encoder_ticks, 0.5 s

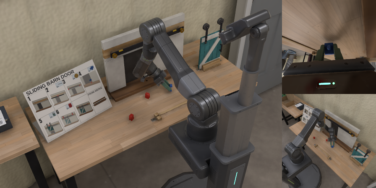R joints -9 69 81 -30 64 144, 527 -85 32, -38 -52 -77, 89 -44 -14, 27. Torso joints 485. Base. Camera -846 713 1430, 68 -30 -67, -44 -90 -4
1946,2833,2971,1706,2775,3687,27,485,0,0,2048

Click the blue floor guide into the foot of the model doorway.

1916,2863,2995,1601,2764,3838,18,485,0,0,2048
